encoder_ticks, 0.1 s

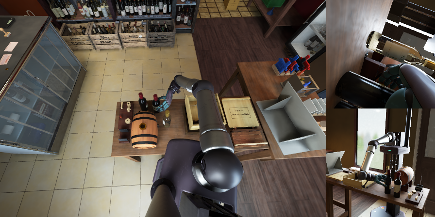R joints -13 104 25 33 19 104 139, 420 320 85, -46 82 -34, -87 -49 0, 68, tips 15 6 124, 21 90 126, 4 89 125, -13 89 122, -27 92 108. Torso joints 928. Base. Camera 3 171 942, 42 11 -90, 25 -97 0
1901,3229,2332,2426,2259,3226,3634,68,15,6,124,21,90,126,4,89,125,-13,89,122,-27,92,108,928,0,0,2048

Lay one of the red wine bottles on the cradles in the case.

1895,3232,2334,2426,2262,3220,3636,57,15,11,124,21,86,126,4,88,125,-13,89,122,-27,90,109,928,0,0,2048
